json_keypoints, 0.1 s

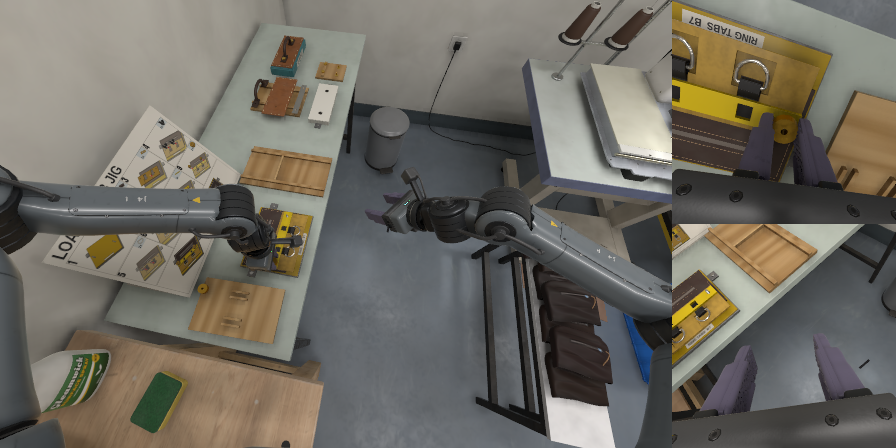R 527 -98 981, 49 51 -71, 72 -70 0, 58. L 407 190 865, 0 0 -100, -100 3 0, 23. Base. Camera 219 2 1549, 41 2 -91, 4 -100 0
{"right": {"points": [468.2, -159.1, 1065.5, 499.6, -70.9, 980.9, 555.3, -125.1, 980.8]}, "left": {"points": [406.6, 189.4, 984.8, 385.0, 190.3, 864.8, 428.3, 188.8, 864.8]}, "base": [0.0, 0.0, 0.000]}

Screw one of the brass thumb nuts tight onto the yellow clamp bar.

{"right": {"points": [468.8, -159.5, 1065.8, 500.3, -71.4, 981.2, 555.9, -125.6, 981.1]}, "left": {"points": [407.1, 188.3, 984.8, 392.8, 197.1, 864.8, 421.8, 179.9, 864.9]}, "base": [0.0, -0.1, 0.000]}
